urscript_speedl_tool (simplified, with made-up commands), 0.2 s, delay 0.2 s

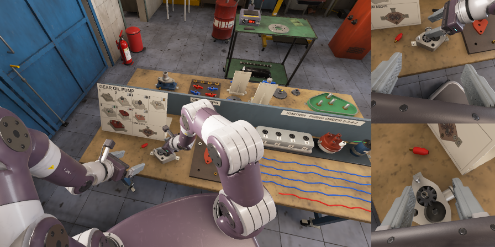R -121 811 472, -56 75 35, 53 0 85, 60. L -214 624 294, 35 73 59, 85 1 -52, 94. Base. Camera 907, 0 79 61, 100 0 0

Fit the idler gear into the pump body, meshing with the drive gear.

right: speedl(in_tool([-0.094, 0.200, -0.076, -0.15, 0.05, 0.19]), a=5)
right: rq_move(94)
left: speedl(in_tool([0.002, 0.001, 0.001, 0.00, 0.00, 0.00]), a=5)
left: rq_move(0)
set_base([0.000, 0.000, 0.00])
